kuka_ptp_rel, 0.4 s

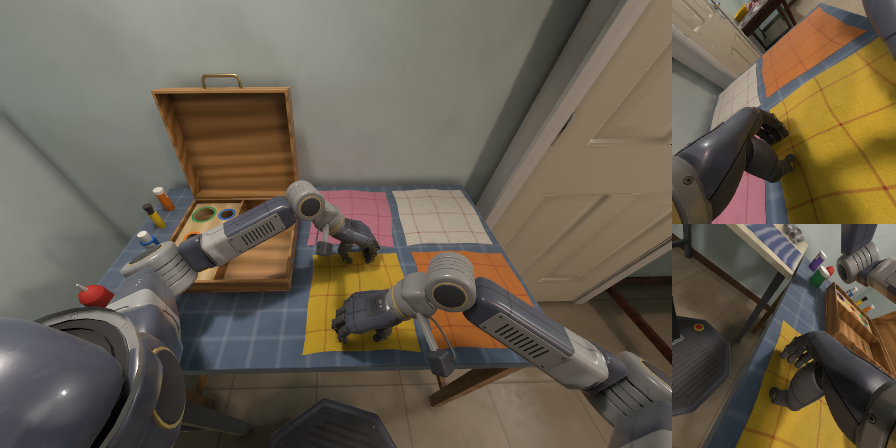R joints 37 57 -87 116 78 -74 -28, 294 10 15, 0 1 -100, -21 98 0, 51, tips 15 17 124, 21 82 126, 4 83 125, -12 80 122, -28 82 109. L joints 41 63 -78 94 76 -67 -23, 484 59 15, 1 -1 -100, -37 93 -1, 33, tips 16 -30 122, 21 -78 125, 4 -78 124, -12 -80 122, -28 -82 109. Torso joints 471. Base. Head 14 46. Camera 110 20 534, 67 17 -72, 25 -97 0

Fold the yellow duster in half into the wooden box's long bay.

R: PTP_REL {A1 0.19, A2 -0.11, A3 -0.19, A4 0.05, A5 -0.11, A6 0.09, A7 -0.12}
R: GRIP(19.2)
R: SET_thumb({thumb_x 0.4, thumb_y 5.4, thumb_z -1.0})
R: SET_index({index_x 0.0, index_y -8.9, index_z -2.1})
R: SET_middle({middle_x 0.0, middle_y -7.5, middle_z -1.1})
R: SET_ring({ring_x 0.1, ring_y -9.4, ring_z 0.1})
R: SET_little({little_x 0.0, little_y -10.0, little_z 0.0})
L: PTP_REL {A1 -0.05, A2 0.02, A3 -0.02, A4 0.06, A5 -0.08, A6 0.00, A7 0.13}
L: GRIP(26.6)
L: SET_thumb({thumb_x -0.6, thumb_y 9.7, thumb_z 2.9})
L: SET_index({index_x 0.1, index_y -0.4, index_z -0.1})
L: SET_middle({middle_x 0.1, middle_y 3.2, middle_z 1.0})
L: SET_ring({ring_x -1.0, ring_y 5.4, ring_z 0.1})
L: SET_little({little_x -0.1, little_y 4.3, little_z 0.0})
